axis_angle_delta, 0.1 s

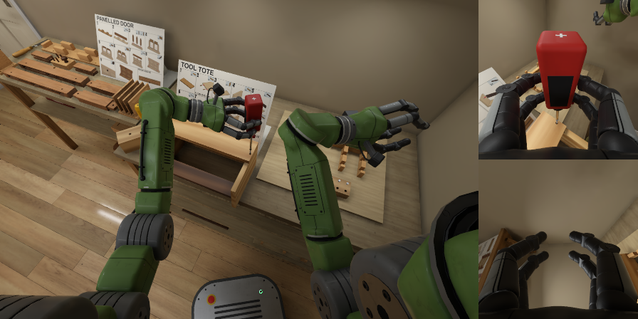R 376 -424 1197, 0 -99 -11, -3 11 -99, 34, tips 19 -25 147, 18 25 146, -18 25 147, -18 -25 147. L 534 -107 1104, 0 -94 -33, -100 0 1, 35, tips 19 25 146, 18 -25 145, -18 -25 145, -18 26 146. Base. Camera 103 -9 1560, 55 -7 -83, -13 -99 0

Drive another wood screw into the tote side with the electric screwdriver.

right position: 0.1 4.4 -2.5; rotation: -0.10 0.11 0.99 8.6; gripper: 3.4; thumb: 0.0 0.0 0.0; index: 0.0 0.0 0.0; ring: 0.0 -0.1 0.0
left position: 0.1 0.0 0.0; rotation: 0.55 0.26 0.79 0.1; gripper: 2.0; thumb: 0.0 -3.8 -2.0; index: -0.1 5.0 -3.0; middle: 0.0 5.0 -3.3; ring: -0.1 -5.0 -3.0
base: 0.0 0.0 0.0
